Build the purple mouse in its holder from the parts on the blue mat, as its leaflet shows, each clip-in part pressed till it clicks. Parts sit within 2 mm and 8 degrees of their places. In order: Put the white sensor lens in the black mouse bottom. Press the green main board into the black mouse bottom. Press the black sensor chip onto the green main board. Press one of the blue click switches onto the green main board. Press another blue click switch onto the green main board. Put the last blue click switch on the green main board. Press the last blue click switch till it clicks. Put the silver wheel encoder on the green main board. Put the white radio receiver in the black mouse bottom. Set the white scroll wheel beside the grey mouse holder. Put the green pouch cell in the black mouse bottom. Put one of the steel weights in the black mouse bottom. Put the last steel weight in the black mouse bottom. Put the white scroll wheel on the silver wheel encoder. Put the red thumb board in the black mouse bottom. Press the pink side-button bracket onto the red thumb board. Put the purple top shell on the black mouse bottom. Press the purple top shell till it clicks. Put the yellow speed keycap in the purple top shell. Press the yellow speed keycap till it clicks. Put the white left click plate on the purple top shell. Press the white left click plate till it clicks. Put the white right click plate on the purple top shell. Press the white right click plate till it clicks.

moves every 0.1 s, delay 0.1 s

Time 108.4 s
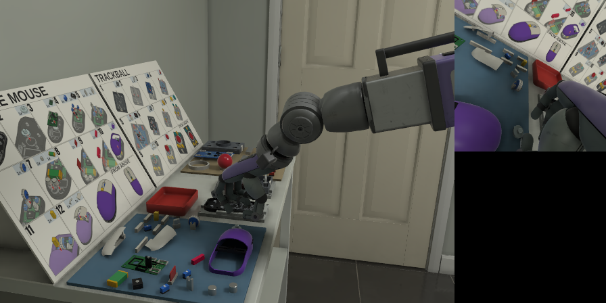C517 R506586428500600500419500559009t518528604i518568605m506536586r492531578l481533570e554529407

R501505500
R501505500
R501505501
R501505501
R501505500
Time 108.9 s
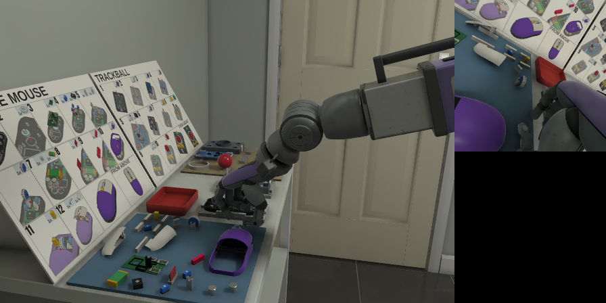C517 R506589428500600500419500559009t518528604i518568605m506536586r492531578l481533570e554531407

R500504500
R501503500
R501503501
R501502501
R501501500
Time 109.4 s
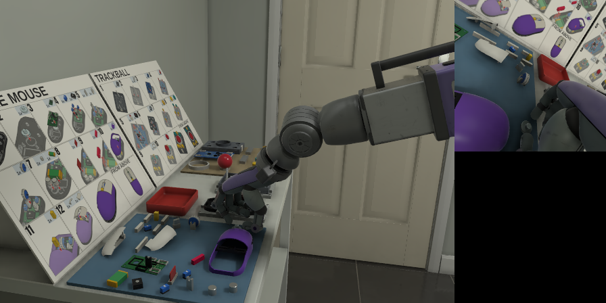C517 R506591428500600500419500559009t518528604i518568605m506536586r492531578l481533570e553533407

R501501500
R501501500
R501501501
R501501500
R501501500
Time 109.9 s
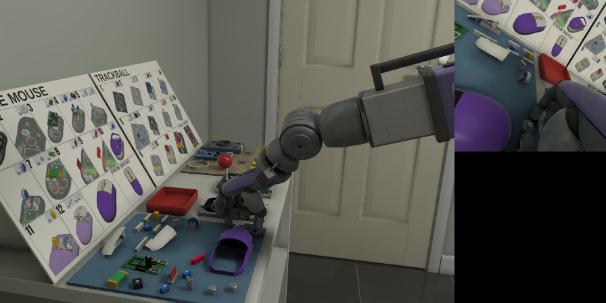C517 R506592428500600500419500559009t518528604i518567605m506536586r492531578l481533570e553534407

R501499500
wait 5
Ri500499500
hold
hold
R501500501
R501501501
hold
R501501500
Ri499500500
hold
hold
hold
Rt500501500
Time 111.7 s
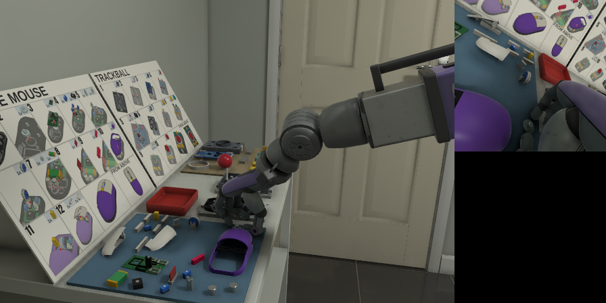C517 R506593428500600500419500559008t518528604i518567605m506536586r492531578l481533570e553534407

Rt499504500i500496500
R501500500t499505500
Rt500504500
Ri500496499
Rt500502500i500496499
Ri501496499
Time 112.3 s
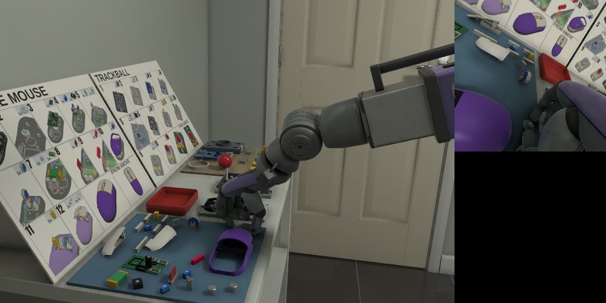C517 R506593428500600500419500559002t518533604i518563604m506536586r492531578l481533570e553534407

Rt500502500i501496500
Rt500499499i500499500l501500500
R501500501t501502498i500498499m500499498r500499497l501499498
Ri500498498m500498496r500499496l502499496
Rt500505499i500497499m500498496r500499496
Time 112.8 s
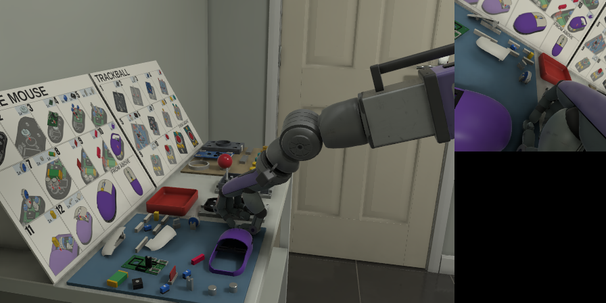C517 R506593428500600500419500559000t518533604i519560604m506536586r492531577l482532570e553534407

R500500500i501496499m500498496r500499496l502499496
R500501500t500505498i501495499m500498496r500499496l501499496
Ri501495498m500499496r500499496l501499496
Rm500499496r500499496l501500496
R500500500m500499496r500499496l501500497
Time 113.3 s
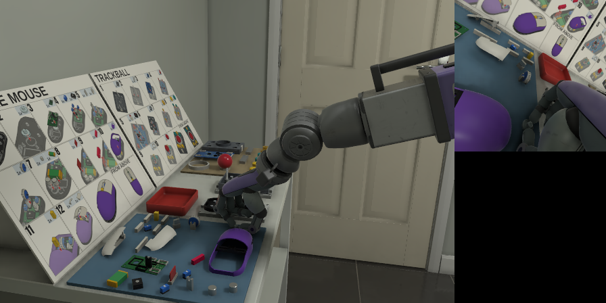C517 R506593428500600500419500559000t518535604i519560604m506533579r492529571l483530563e553534407

Rm500499496r500499496l501500497
Rm501499496r500499496
hold
Rm500500497r500500497l500501499
hold
R501498501500499500500
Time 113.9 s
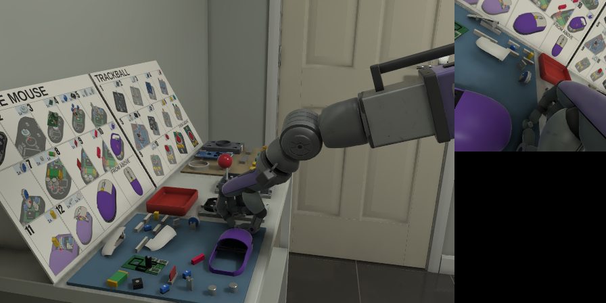C517 R506592428500600500419500559000t518535604i519560604m507532572r492528566l483531558e553534407

R501494501m500501498r499501498
R500487502500498500500
R500482503500496500500
R500481514500492500500
R499481528500489500500
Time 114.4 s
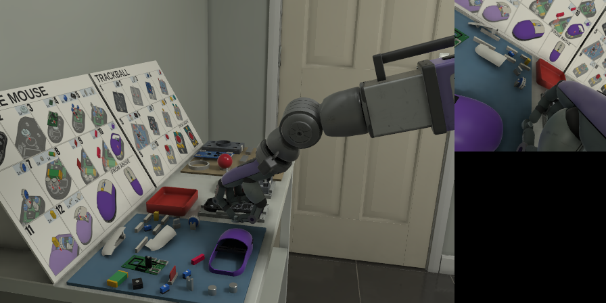C517 R506587429500600500416500555000t518535604i519560604m507533570r492529564l483531557e554531408

R498488538500486500500
R498496541500485500500
R499503537500487500500
R499508530500489501500
R500512518500493501500
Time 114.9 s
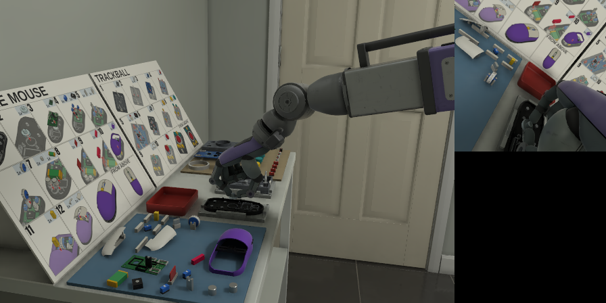C517 R505584447501600500406501534000t518535604i519560604m507533570r492529564l483531557e553527428

R500513508501496500500
R501509502
hold
hold
hold
R501499500505500500500
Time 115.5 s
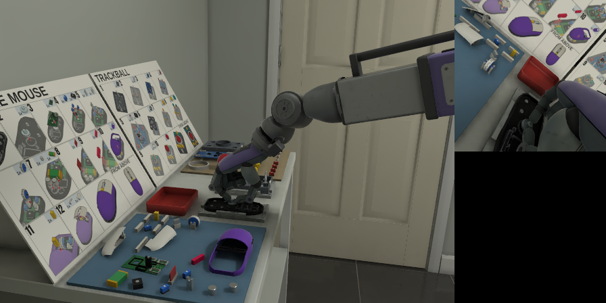C517 R504589451500600501404500529000t518535604i519560604m507533570r492529564l483531557e553532434

R501499499510500499500
R501500499512500498500
R501500499513500498500
R501500499513500498500
R500500499512500498500
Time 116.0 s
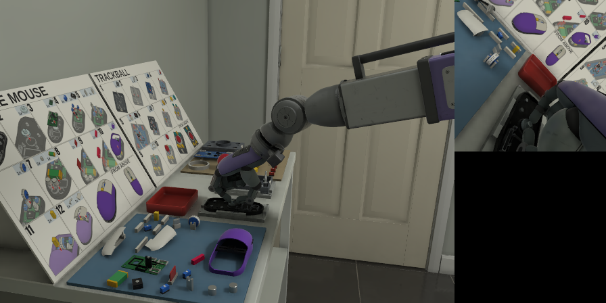C517 R505589451503599517404498528000t518535604i519560604m507533570r492529564l483531557e552532427

R500501500507500499500
R501501500
R501501500501500500500
R501501500
hold
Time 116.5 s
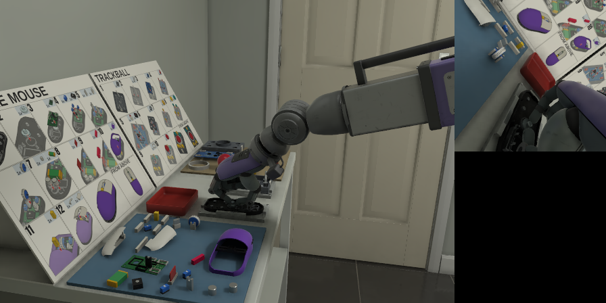C517 R505590451504596528404496528000t518535604i519560604m507533570r492529564l483531557e552534422

R500500499
hold
hold
hold
Rt500502499i500497499r500500499
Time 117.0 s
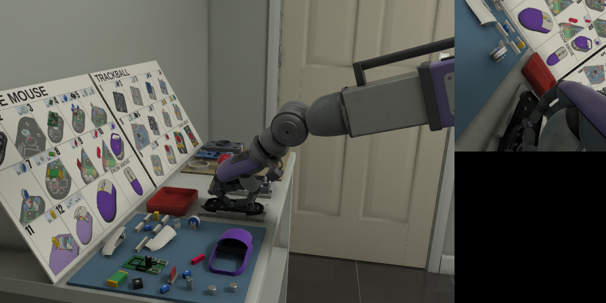C517 R504590451504596528404496528000t518535604i519560604m507533570r492529564l483531557e551534422

Rt500499500i500500499r500500501
Ri500501500r499500500
Rt500499500r500500499
Rt500498500i500503501m500500503r500500501l500500502
Rt500497500i499504501m500502506r500500505l499501504
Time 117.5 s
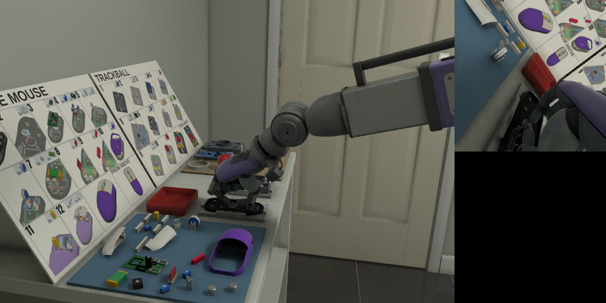C517 R504590451504596528404496528000t518534604i519561604m507533570r492529565l483531557e551534422

Rm500502509r500499506l500500506
Rm500501505r500500505
R502497500m500501503r500502505l500500505
R502495500m499501503l500500504
R501493500r499502503l500501504
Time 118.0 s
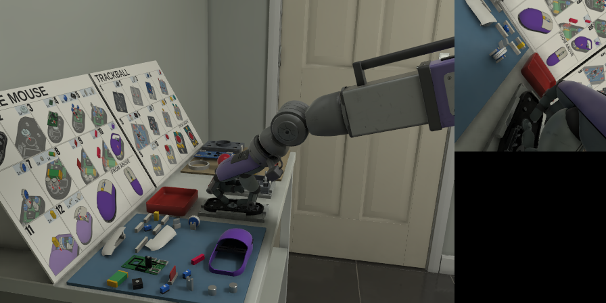C517 R504590451504596528404496528003t518532604i518564605m507535578r492529573l482531565e551534422

R501491500m500501503r499501502l500501504
R501491500m500501503r500501502
Rm500501503r500500502
Rm500501503r500500501l500500502
hold
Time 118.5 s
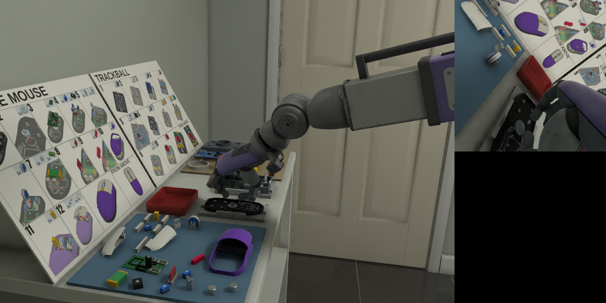C517 R504587451504596528404496528004t518531604i518565605m506536584r491531578l482532569e552532422

Rm500500502
R498492497499495500500t500496500i500503500
R494479491497487500500t500493501i499507500m500500502
R488472481496480500500t499492500i499508500
R482474471495474500500
R476481464494472499500
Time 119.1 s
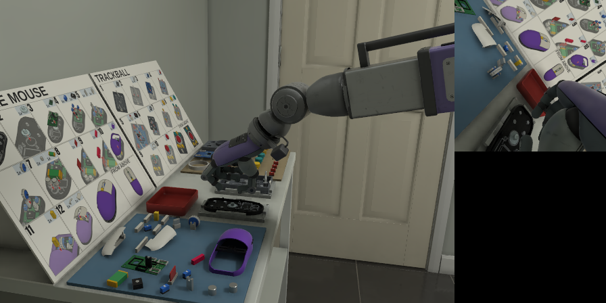C517 R502580447500597526401497512013t517525605i517571605m507536586r491531578l482532570e551526423

R473490461493471499500
R472496459493471499500
R472499459494471498500
R471499459494471497500
R471499459494471497500
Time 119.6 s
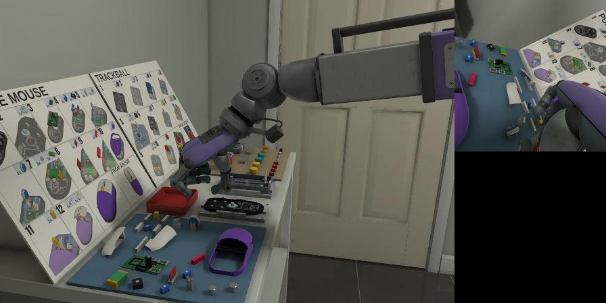C517 R487575426493599514408499462017t517522604i517573605m507536587r491531578l482532570e538521423

R471501458494470496500
R472503459495471496500
R474509463496472496500
R479518470496475496500
R485522478497480496500
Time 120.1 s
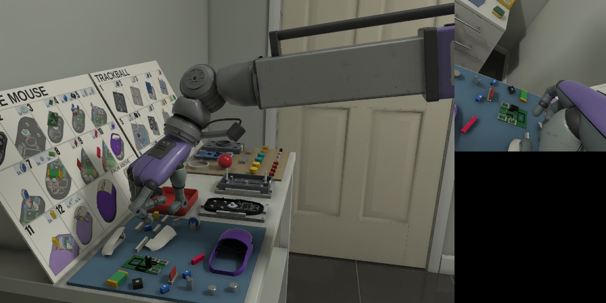C517 R472578404496600504439501420017t517522604i517573605m507536587r491531578l482532570e512523419

R490520486498485497500
R495512493499491498500
R499505497499496499500
hold
hold
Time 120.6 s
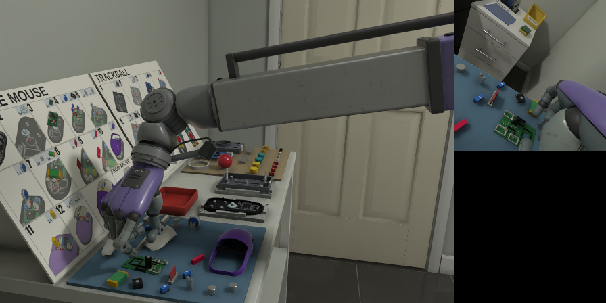C517 R467586397500600500460501408017t517522604i517573605m507536587r491531578l482532570e499531417

hold
R504503500
R506507500
R505509500
R502508500
